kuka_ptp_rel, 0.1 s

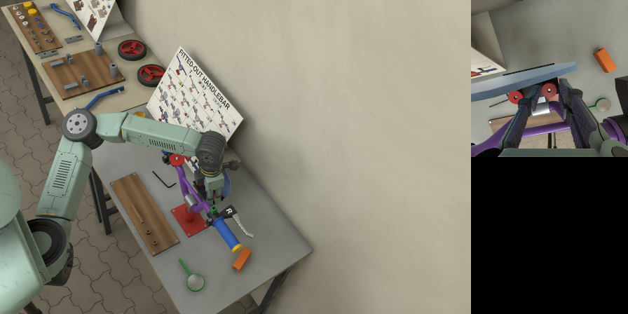R joints -55 110 77 102 72 93 -38, 721 -2 164, 11 0 -99, -22 -97 -3, 34. Torso joints 599. Base. Camera 256 -554 1263, 44 45 -78, 82 -56 14

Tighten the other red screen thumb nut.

PTP_REL {A1 -0.27, A2 0.52, A3 0.25, A4 0.11, A5 -0.48, A6 -0.59, A7 -11.87}
